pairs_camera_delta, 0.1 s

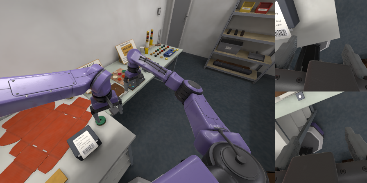R -37 -36 722, -8 76 65, 74 -39 55, 94. L -129 107 484, 0 71 70, 89 -31 32, 94. Base. Head -26 45. Camera 617, 0 -71 -70

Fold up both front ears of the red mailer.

R: position x=+0 y=+0 z=+0 | L: position x=+0 y=+1 z=+0 | base forward=+0 left=+0 turn_left=+6.9
